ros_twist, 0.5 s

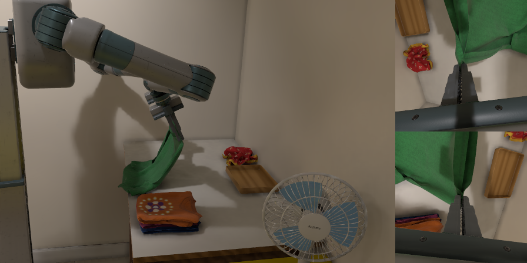R 537 -45 1018, 42 -8 -90, 89 -17 43, 4. L 583 196 1018, 42 -8 -91, -89 17 -42, 3. Base. Camera -4 -1425 1539, 39 87 -32, 92 -39 5

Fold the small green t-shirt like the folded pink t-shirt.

right_twist: {linear: {x: -0.041, y: 0.005, z: 0.000}, angular: {x: 0.00, y: 0.00, z: 0.00}}
right_gripper: {position: 0.006}
left_twist: {linear: {x: -0.039, y: 0.005, z: 0.000}, angular: {x: 0.00, y: 0.00, z: -0.02}}
left_gripper: {position: 0.000}
cmd_vel: {linear: {x: 0.041, y: -0.008}, angular: {z: 0.007}}
